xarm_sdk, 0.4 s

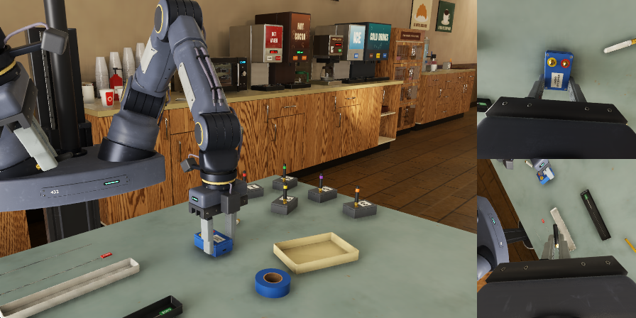R 603 -127 245, -20 39 -90, 93 -20 -30, 8. L 571 164 22, 0 0 -100, -17 98 0, 44. Camera 1191 -183 386, -82 52 -26, 53 85 0
right.set_servo_cartesian([603.2, -126.8, 245.1, -161.5, -18.9, 71.7])
right.set_gripper_position(59)
left.set_servo_cartesian([571.5, 163.7, 22.2, -180.0, -0.1, -169.9])
left.set_gripper_position(340)

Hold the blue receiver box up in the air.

right.set_servo_cartesian([603.1, -126.8, 245.2, -161.5, -18.9, 71.7])
right.set_gripper_position(3)
left.set_servo_cartesian([571.8, 155.6, 84.6, -178.5, -1.4, -170.2])
left.set_gripper_position(264)
